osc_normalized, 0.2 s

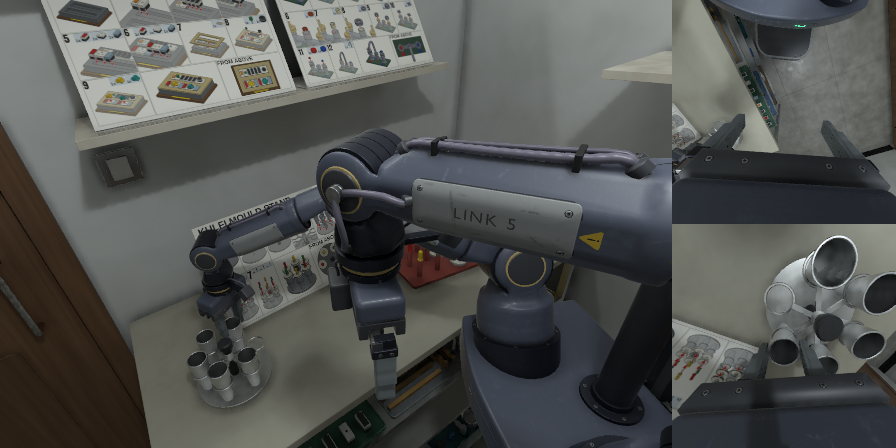R 663 -322 102, 4 -3 -100, 56 83 0, 42. L 377 24 376, 0 0 -100, 0 100 0, 110. Base. Camera 424 317 727, -5 -86 -51, -99 11 -9

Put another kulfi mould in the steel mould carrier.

[-0.005, 0.002, -0.009, 0.000, 0.000, 0.000, 0.01, 0.000, 0.000, 0.000, 0.000, 0.000, 0.000, -1.00, 0.000, 0.000, 0.000]
